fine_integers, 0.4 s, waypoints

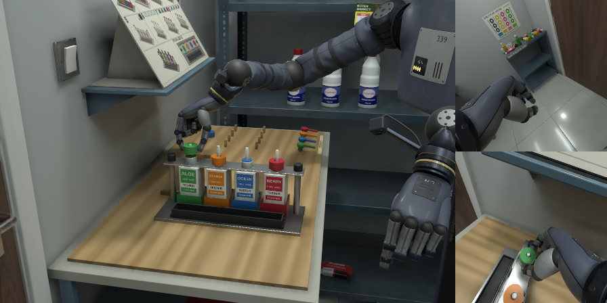R 644 -227 180, 20 32 -93, 85 -52 0, 20, tips 16 22 124, 15 69 125, 7 45 63, -10 43 56, -22 42 50. L 499 410 202, 24 -5 -97, -69 -71 -14, 0, tips 15 -37 124, 17 -57 126, 6 -44 74, -10 -40 66, -21 -39 60. Base. Camera 915 931 610, -29 -89 -35, -95 31 -1
64391,-22708,18031,-25435,-14245,-4991,2013,1551,2155,12412,1527,6851,12540,681,4485,6257,-1026,4270,5552,-2188,4169,5039,49928,40974,20230,-28374,11687,-3804,0,1483,-3700,12405,1653,-5692,12572,641,-4352,7417,-993,-3991,6578,-2138,-3888,5963,0,0,0

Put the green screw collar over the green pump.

64294,-22699,16223,-25440,-14242,-4990,473,1698,3641,12109,1706,5453,12201,683,4493,6258,-1040,4295,5518,-2144,4169,5040,49926,40987,20230,-28374,11688,-3806,15,1476,-3688,12404,1651,-5683,12571,641,-4352,7426,-997,-3993,6580,-2055,-3928,5937,0,-1,0
